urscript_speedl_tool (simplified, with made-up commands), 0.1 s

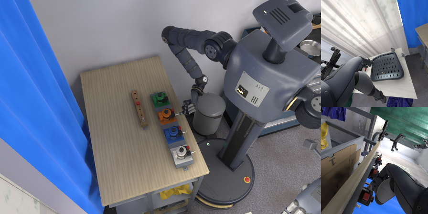R 114 1152 770, -86 31 -40, 42 0 -91, 0, tips 21 44 80, 17 49 125, 6 43 78, -10 40 66, -22 38 60. L 406 792 189, 0 100 0, 75 0 66, 96, tips 15 12 123, 21 -106 124, 4 -106 125, -13 -107 122, -28 -104 102. Base. Camera 1199, 0 82 57, 100 0 0

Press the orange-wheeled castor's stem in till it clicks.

right: speedl(in_tool([-0.008, -0.016, 0.071, 0.00, 0.00, 0.00]), a=5)
right: rq_move(255)
right: set_thumb([0.000, 0.000, 0.000])
right: set_index([0.000, 0.000, 0.000])
right: set_middle([0.000, 0.000, 0.000])
right: set_ring([0.000, 0.000, 0.000])
right: set_little([0.000, 0.000, 0.000])
left: speedl(in_tool([0.000, 0.000, 0.000, 0.00, 0.00, 0.00]), a=5)
left: rq_move(0)
left: set_thumb([0.000, 0.000, 0.000])
left: set_index([0.000, 0.000, 0.000])
left: set_middle([0.000, 0.000, 0.000])
left: set_ring([0.000, 0.000, 0.000])
left: set_little([0.000, 0.000, 0.000])
set_base([0.000, 0.000, 0.00])
